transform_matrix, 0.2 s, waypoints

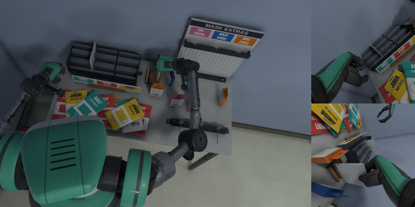R 643 -249 956, 57 11 -81, -17 98 1, 0, tips 16 39 124, 21 54 126, 4 52 124, -12 50 121, -28 50 109. L 470 208 991, 27 1 -96, -95 17 -27, 20, tips 15 -29 124, 21 -64 125, 4 -64 125, -12 -65 122, -28 -67 110. Base. Camera -65 -170 2043, 41 -7 -91, 12 -98 13
right matrix: -0.803 -0.175 0.570 0.643 -0.138 0.985 0.107 -0.249 -0.580 0.007 -0.815 0.956; gripper: 0.000; thumb: 0.016 0.039 0.124; index: 0.021 0.054 0.126; middle: 0.004 0.052 0.124; ring: -0.012 0.050 0.121; little: -0.028 0.050 0.109
left matrix: -0.158 -0.949 0.273 0.470 -0.986 0.166 0.008 0.208 -0.053 -0.268 -0.962 0.991; gripper: 0.020; thumb: 0.015 -0.029 0.124; index: 0.021 -0.064 0.125; middle: 0.004 -0.064 0.125; ring: -0.012 -0.065 0.122; little: -0.028 -0.067 0.110
base: 0.000 0.000 0.000

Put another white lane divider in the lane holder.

right matrix: -0.803 -0.174 0.569 0.643 -0.138 0.985 0.107 -0.247 -0.579 0.008 -0.815 1.003; gripper: 0.001; thumb: 0.017 0.056 0.118; index: 0.020 0.043 0.122; middle: 0.004 0.048 0.123; ring: -0.012 0.048 0.121; little: -0.028 0.051 0.109
left matrix: -0.158 -0.949 0.274 0.470 -0.986 0.166 0.008 0.209 -0.053 -0.269 -0.962 0.991; gripper: 0.019; thumb: 0.015 -0.030 0.124; little: -0.028 -0.067 0.109
